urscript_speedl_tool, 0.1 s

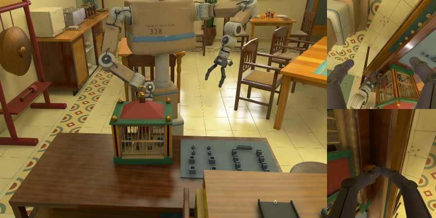R -100 826 1316, -2 87 -50, 2 50 87, 0, tips 0 -8 146, 0 5 147. L 282 607 1486, -33 93 -19, 50 0 -86, 104, tips 0 61 146, 0 -60 147. Base. Camera 854, 0 47 88, 100 1 0

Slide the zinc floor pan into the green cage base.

speedl(in_tool([-0.001, 0.007, -0.009, 0.00, 0.00, 0.00]), a=5) # right
rq_move(255) # right
set_thumb([0.000, -0.010, 0.005]) # right
set_index([0.000, 0.000, 0.000]) # right
speedl(in_tool([0.000, 0.000, 0.000, 0.00, 0.00, 0.00]), a=5) # left
rq_move(44) # left
set_thumb([0.000, 0.000, 0.000]) # left
set_index([0.000, 0.000, 0.000]) # left
set_base([0.000, 0.000, 0.00])
